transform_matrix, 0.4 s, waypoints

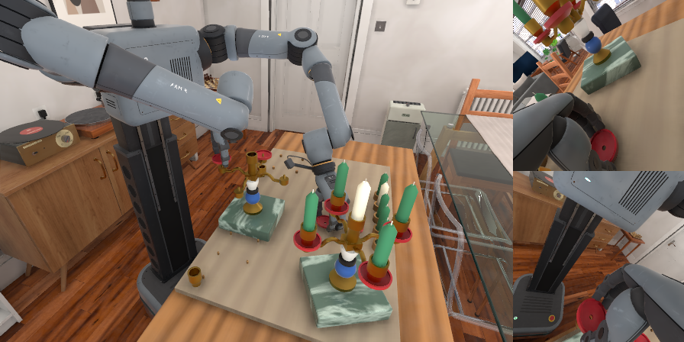R 361 -17 211, -1 -1 -100, -86 50 0, 43, tips 16 12 124, 26 73 125, 6 71 124, -14 43 56. L 619 127 32, 1 0 -100, -91 41 -1, 44, tips 16 -12 123, 26 -72 125, 6 -73 125, -13 -42 56. Base. Camera 869 -441 567, -57 63 -53, 75 67 -1
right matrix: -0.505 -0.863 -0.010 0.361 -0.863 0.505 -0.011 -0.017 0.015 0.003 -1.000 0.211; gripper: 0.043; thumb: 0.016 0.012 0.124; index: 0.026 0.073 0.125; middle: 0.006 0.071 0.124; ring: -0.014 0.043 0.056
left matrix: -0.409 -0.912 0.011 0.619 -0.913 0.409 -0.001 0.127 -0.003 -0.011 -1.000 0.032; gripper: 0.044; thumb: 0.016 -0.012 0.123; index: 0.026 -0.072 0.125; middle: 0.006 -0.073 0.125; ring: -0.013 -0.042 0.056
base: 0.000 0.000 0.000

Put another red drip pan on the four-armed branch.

right matrix: -0.505 -0.863 -0.012 0.361 -0.863 0.505 -0.013 -0.017 0.017 0.003 -1.000 0.204; gripper: 0.028; thumb: 0.018 0.030 0.122; index: 0.025 0.064 0.123; middle: 0.006 0.065 0.123; ring: -0.013 0.042 0.057
left matrix: -0.409 -0.912 0.014 0.619 -0.912 0.409 -0.002 0.127 -0.004 -0.014 -1.000 0.030; gripper: 0.029; thumb: 0.018 -0.032 0.121; index: 0.025 -0.064 0.123; middle: 0.006 -0.064 0.122; ring: -0.013 -0.043 0.056
base: 0.000 0.000 0.001
